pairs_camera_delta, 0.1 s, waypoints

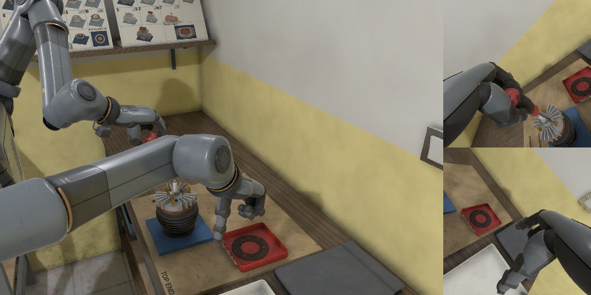R 34 151 737, 1 90 43, 68 -32 66, 71, tips 17 -13 122, 29 105 124, 6 43 74, -13 40 66. L -171 -6 911, 18 72 67, -78 52 -34, 25, tips 17 -26 123, 25 -68 125, 6 -66 124, -14 -43 56. Base. Camera 738, -2 -90 -43

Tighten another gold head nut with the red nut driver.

R: position x=+0 y=+0 z=+0 rotation rx=+0.4 ry=+0.1 rz=-0.2 thumb thumb_x=+0 thumb_y=+0 thumb_z=+0 index index_x=+0 index_y=+0 index_z=+0 middle middle_x=+0 middle_y=+0 middle_z=+0 ring ring_x=+0 ring_y=+0 ring_z=+0 | L: position x=+19 y=-19 z=+31 rotation rx=-12.0 ry=-6.4 rz=+1.6 grip=-15 thumb thumb_x=+1 thumb_y=-15 thumb_z=-4 index index_x=-1 index_y=+10 index_z=-3 middle middle_x=+0 middle_y=+5 middle_z=-2 ring ring_x=+0 ring_y=+0 ring_z=+0 | base forward=+0 left=+0 turn_left=+0.0
